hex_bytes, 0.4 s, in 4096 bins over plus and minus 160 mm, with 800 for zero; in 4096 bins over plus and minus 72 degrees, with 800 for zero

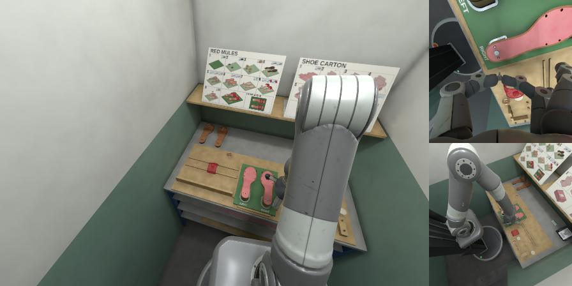R 325 799 349, 1 100 0, 61 -1 79, 5, tips 0 -17 158, 30 113 165, 0 12 160, -30 113 165. Base. Camera 1710, 0 73 68, 100 0 0

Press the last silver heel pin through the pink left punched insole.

D186717A8800800800FFF800800800800800800800800800800800800800800800
